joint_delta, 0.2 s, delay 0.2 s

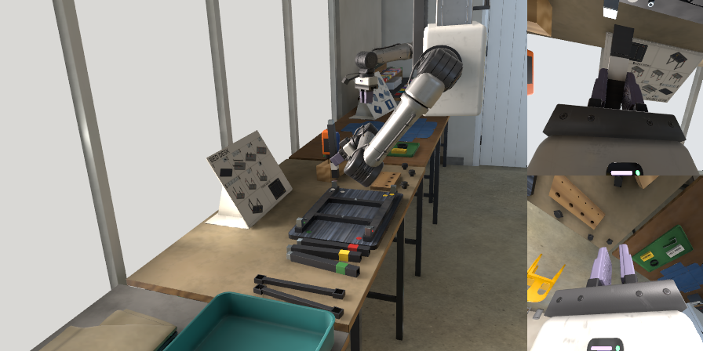R joints 58 89 -63 134 86 -87 -1, 330 -401 346, 0 0 -100, 72 -70 0, 16. L joints 36 6 -85 103 -15 -90 79, 415 -101 160, 78 -10 -62, 12 99 0, 24. Torso joints 468. Base. Camera 63 1776 754, 32 -89 -32, -95 -31 -8

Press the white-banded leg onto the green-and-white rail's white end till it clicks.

R501500501500501500499500 L495471481441461532522476 B500500500
